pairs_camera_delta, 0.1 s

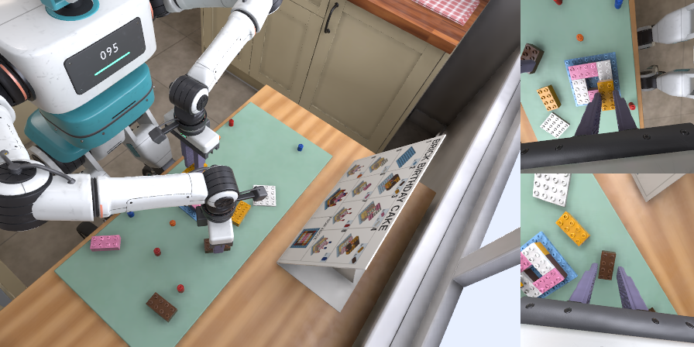R -104 159 847, -12 53 84, 17 85 -51, 40. L -172 -20 912, -12 53 84, -78 -58 25, 24. Base. Camera 866, 12 -53 -84

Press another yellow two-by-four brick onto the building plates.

R: position x=+0 y=+0 z=+0 rotation rx=-0.1 ry=+0.0 rz=-0.1 | L: position x=-4 y=+4 z=-1 rotation rx=-0.3 ry=-0.2 rz=+0.1 grip=-24
